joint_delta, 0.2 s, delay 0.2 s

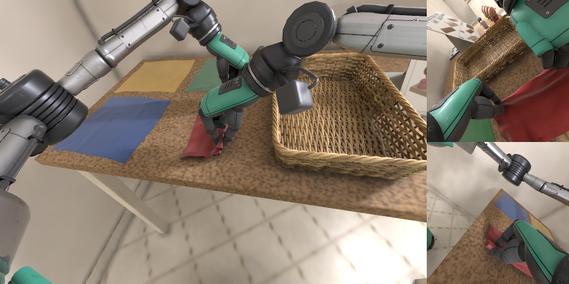R joints 118 21 -90 98 115 -52 -27, 459 139 838, -2 11 -99, -14 98 11, 0, tips 15 39 125, 16 52 126, 6 44 63, -10 42 56, -22 41 51. L joints 107 42 -71 76 106 -84 -48, 631 167 840, -1 11 -99, -14 98 11, 0, tips 15 -40 126, 16 -54 126, 7 -45 63, -10 -41 57, -22 -42 51. Torso joints 83. Base. Head 22 28. Camera 242 35 1097, 59 33 -73, 35 -93 -14

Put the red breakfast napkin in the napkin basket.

R536510510488527449496500t501516495i502487495m500500500r500501499l501499501 L516471518472512492509500t501483494i503516494m500500500r500499500l501501500 B500500500
